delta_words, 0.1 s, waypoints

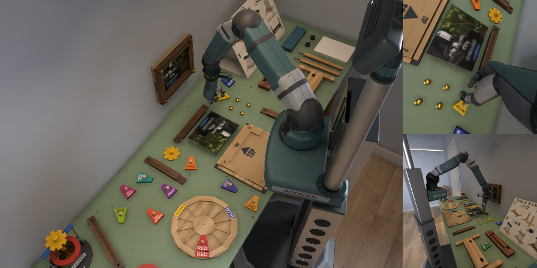R 39 1342 1208, 49 80 34, -65 60 -46, 2, tips 21 33 123, 18 57 108, 6 44 74. Base. Camera 1424, -3 80 60, 100 3 0

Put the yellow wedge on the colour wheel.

R right 6 down 7 away 50 cw 6 open 1t500500500i500500500m500500500 B500500500
